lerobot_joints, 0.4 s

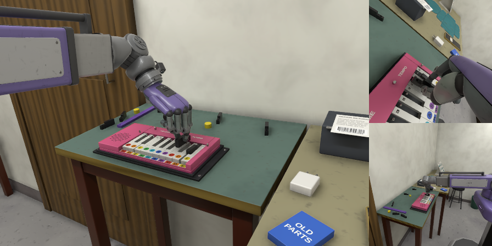R joints 3 83 80 -36 -89 99, 599 -142 923, -1 1 -100, -16 -99 0, 0, tips 21 43 122, 22 64 123, 7 37 86, -9 31 79, -18 32 71. Torso joints 694. Base. Camera 31 -453 1214, 83 42 -37, 43 -90 -7
{"j1.pos": 3.3, "j2.pos": 82.8, "j3.pos": 80.0, "j4.pos": -36.4, "j5.pos": -88.5, "j6.pos": 98.6, "grip.pos": 0, "thumb_x.pos": 20.6, "thumb_y.pos": 43.0, "thumb_z.pos": 121.9, "index_x.pos": 21.6, "index_y.pos": 63.9, "index_z.pos": 122.5, "middle_x.pos": 6.5, "middle_y.pos": 36.8, "middle_z.pos": 86.5, "ring_x.pos": -9.1, "ring_y.pos": 31.5, "ring_z.pos": 78.5, "little_x.pos": -18.4, "little_y.pos": 31.9, "little_z.pos": 70.5, "t1.pos": 694.1, "forward.pos": 0.0, "left.pos": 0.0, "turn_left.pos": 0.0}

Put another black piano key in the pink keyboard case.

{"j1.pos": 5.2, "j2.pos": 82.9, "j3.pos": 90.9, "j4.pos": -33.7, "j5.pos": -89.5, "j6.pos": 95.2, "grip.pos": 0, "thumb_x.pos": 21.8, "thumb_y.pos": 51.4, "thumb_z.pos": 118.6, "index_x.pos": 21.1, "index_y.pos": 56.0, "index_z.pos": 120.6, "middle_x.pos": 6.5, "middle_y.pos": 36.0, "middle_z.pos": 86.5, "ring_x.pos": -9.0, "ring_y.pos": 31.3, "ring_z.pos": 77.4, "little_x.pos": -18.1, "little_y.pos": 32.7, "little_z.pos": 70.6, "t1.pos": 694.1, "forward.pos": 0.0, "left.pos": 0.0, "turn_left.pos": 0.0}
